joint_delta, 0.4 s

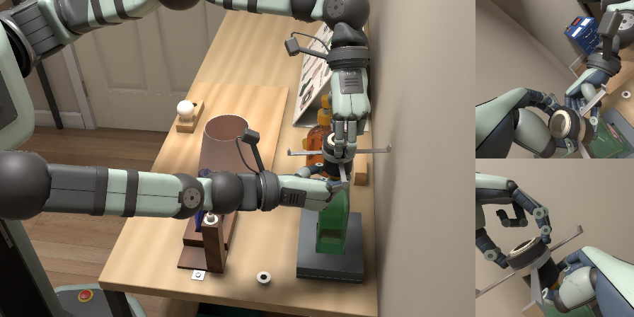R joints 90 -17 47 45 -8 24 30, 662 243 987, 25 95 -20, 97 -26 -1, 14, tips 13 21 104, 13 58 105, 5 38 53, -8 36 47. L joints 114 22 18 36 -26 -66 -52, 663 247 1051, 1 0 -100, -46 89 0, 46, tips 12 -9 105, 20 -68 105, 5 -68 105, -8 -36 47. Torso joints 726. Base. Camera 829 -372 1545, -38 67 -64, 89 46 -5

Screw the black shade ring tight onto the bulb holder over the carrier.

R499500500499501498500486t504539480i508461478m500500500r500499501 L563496436606513603549503t500502500i500499500m500499500r500500500 B500500500
